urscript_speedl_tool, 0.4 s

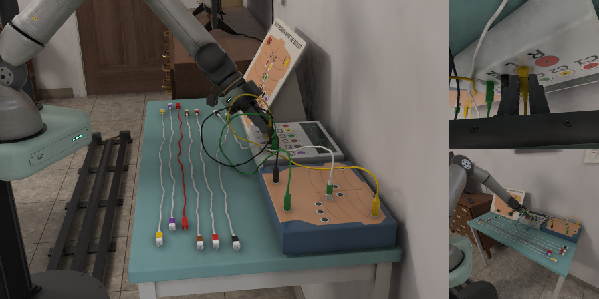R 89 482 1263, 60 73 -34, 50 0 87, 11. Base. Camera 567, -1 39 92, 100 3 0

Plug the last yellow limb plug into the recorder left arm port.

speedl(in_tool([0.000, 0.000, 0.000, 0.01, 0.02, -0.01]), a=5)
rq_move(200)
set_base([0.000, 0.000, 0.000])
